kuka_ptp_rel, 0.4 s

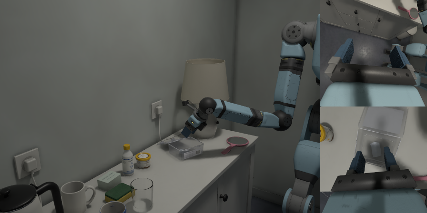R joints 16 -2 36 98 -37 -86 -133, 488 -618 121, 2 -56 -83, -100 -2 -1, 50. L joints 38 8 -31 97 64 -87 145, 595 -5 322, 2 -75 -66, -100 -8 5, 94. Torso joints 433. Camera 1607 72 647, -76 -58 -29, -60 80 -3

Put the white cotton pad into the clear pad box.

R: PTP_REL {A1 -1.87, A2 -2.16, A3 -5.08, A4 4.73, A5 -7.13, A6 -0.16, A7 2.93}
L: PTP_REL {A1 0.03, A2 -0.03, A3 -0.04, A4 -0.07, A5 -0.04, A6 0.01, A7 0.00}
